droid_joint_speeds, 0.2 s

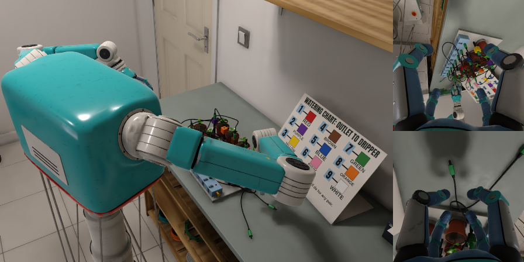R joints 44 64 -65 104 65 -70 -72, 428 -341 98, 10 0 -99, -53 84 -6, 40, tips 0 -27 123, 27 0 123, 0 27 123, -27 0 123. L joints 27 71 -31 124 84 -64 -87, 394 254 238, 23 -49 -84, 74 65 -18, 99, tips 0 56 123, 56 0 123, 0 -56 123, -56 0 124. Torso joints 586. Base. Camera -406 -787 1003, 60 54 -59, 67 -74 0

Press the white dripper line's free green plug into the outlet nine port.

[-0.03, -0.26, -0.16, -1.01, 0.43, 0.25, -1.48, 0.69, 0.000, 0.000, 0.000, 0.000, 0.000, 0.000, 0.000, 0.000, 0.000, 0.000, 0.000, 0.000, 0.00, 0.00, 0.00, 0.01, 0.00, 0.00, 0.00, 0.21, 0.000, 0.000, 0.000, 0.000, 0.000, 0.000, 0.000, 0.000, 0.000, 0.000, 0.000, 0.000, 0.000, 0.000, 0.000, 0.00]
